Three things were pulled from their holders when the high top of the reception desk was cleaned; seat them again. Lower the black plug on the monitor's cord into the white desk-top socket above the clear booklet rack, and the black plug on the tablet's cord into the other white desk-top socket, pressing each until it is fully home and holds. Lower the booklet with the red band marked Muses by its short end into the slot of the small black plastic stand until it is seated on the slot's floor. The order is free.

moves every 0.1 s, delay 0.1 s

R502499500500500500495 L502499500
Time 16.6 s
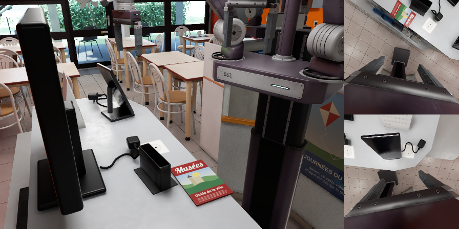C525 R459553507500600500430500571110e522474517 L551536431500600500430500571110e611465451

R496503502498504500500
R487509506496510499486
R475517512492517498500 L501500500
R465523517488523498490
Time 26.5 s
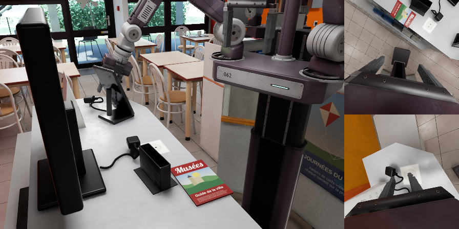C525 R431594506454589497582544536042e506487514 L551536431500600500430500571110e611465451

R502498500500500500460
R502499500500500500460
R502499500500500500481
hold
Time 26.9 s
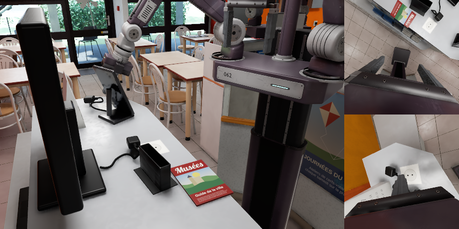C525 R432594506454589497582544536000e506487515 L551536431500600500430500571110e611465451

hold
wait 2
R500498500505492500510
R499497500510483499509
R498496500513476498500
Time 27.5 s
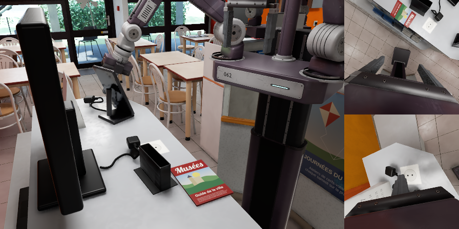C525 R431594506454589497581543541000e506487514 L551536431500600500430500571110e611465451

R498496500515473498500
R498496500515471498500
R498496500515471498506
R498496500515471498500
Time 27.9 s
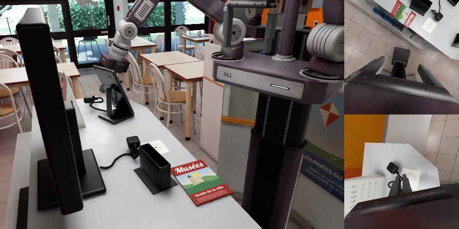C525 R430593506457590499560529575008e506488514 L551536431500600500430500571110e611465451

R499496500515471498510
R499495500514470497500
R498495500514470497504
R498496500514470497500
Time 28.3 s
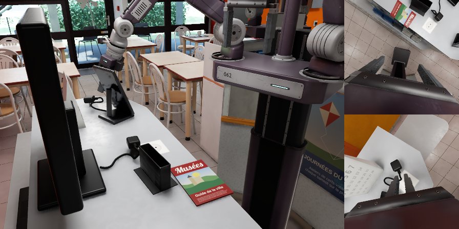C525 R429591506461592501523509597018e505489514 L551536431500600500430500571110e611465451

R498496500513470497504
R498495500513470497500
R498495500512470497504
R498495499512470497500
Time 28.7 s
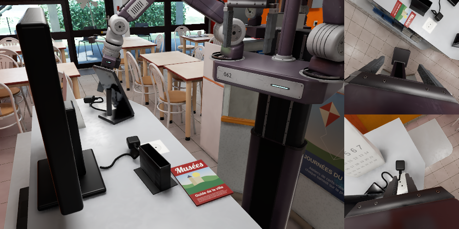C525 R427590506464593502480490597026e504490513 L551536431500600500430500571110e611465451

R497495500512470497505
R497495500512470497500
R498495500511470497504
R498495499510469497500
